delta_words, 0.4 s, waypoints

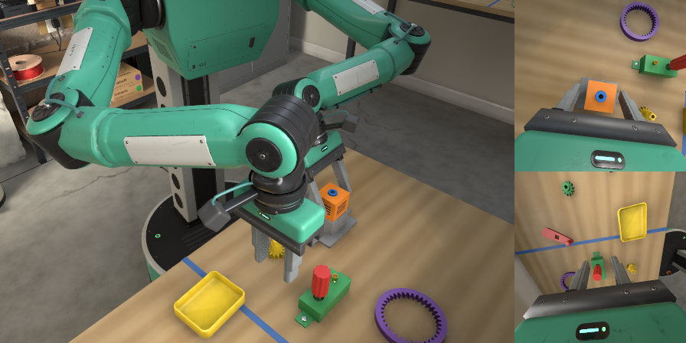R 26 459 380, 1 100 0, -74 1 68, 42. L 149 552 617, 37 86 -34, -69 1 -73, 74. Base. Camera 630, 0 62 79, 100 0 0

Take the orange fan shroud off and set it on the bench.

R left 1 ccw 1 L down 8 away 1 tipaway 0 B500500500
